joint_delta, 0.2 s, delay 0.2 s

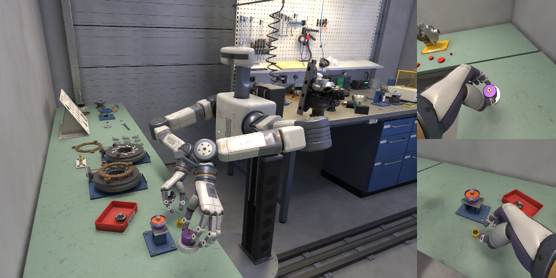R joints 77 -3 -94 95 -147 69 -62, 471 251 884, -1 53 -85, 100 3 0, 10, tips 15 29 124, 15 65 125, 6 43 74, -10 40 66, -21 39 59. L joints -28 109 22 106 60 -80 139, 533 552 1010, 48 4 -87, 13 -99 3, 41, tips 16 -22 125, 21 -68 126, 4 -88 125, -12 -89 122, -27 -88 109. Torso joints 635. Base. Camera 767 1129 1503, -41 -84 -35, -90 43 2

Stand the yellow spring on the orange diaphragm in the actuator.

R471466476448470475510507t500495500i500505500m500500499l500500499 L501500500501500499500485t502484497i499516495m500500500r500500500l500500500 B500500500
